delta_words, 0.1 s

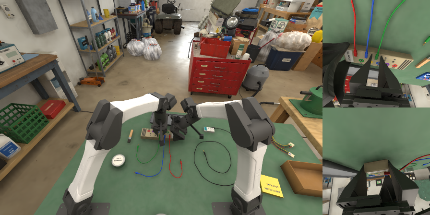R 81 639 493, -65 76 7, -10 0 -100, 60. L -6 612 473, 1 97 24, -100 -1 8, 22. Camera 654, 0 66 75, 100 0 0

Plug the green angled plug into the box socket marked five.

R right 0 close 5 L down 1 away 1 tipaway 0
